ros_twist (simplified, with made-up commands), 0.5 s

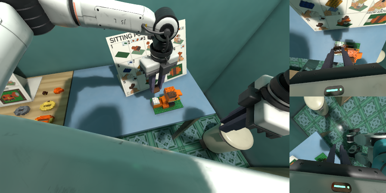R 301 -220 168, 0 0 -100, -95 31 0, 17. L 440 28 123, -1 0 -100, 65 -76 -1, 30. Head 12 57. Camera 139 14 509, 53 11 -84, 21 -98 0

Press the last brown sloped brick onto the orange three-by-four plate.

right_twist: {linear: {x: 0.000, y: 0.000, z: 0.000}, angular: {x: 0.00, y: 0.00, z: 0.00}}
right_gripper: {position: 0.017}
left_twist: {linear: {x: 0.035, y: -0.109, z: 0.028}, angular: {x: 0.00, y: -0.01, z: -0.44}}
left_gripper: {position: 0.020}
head: {pan: 0.00, tilt: 0.00}
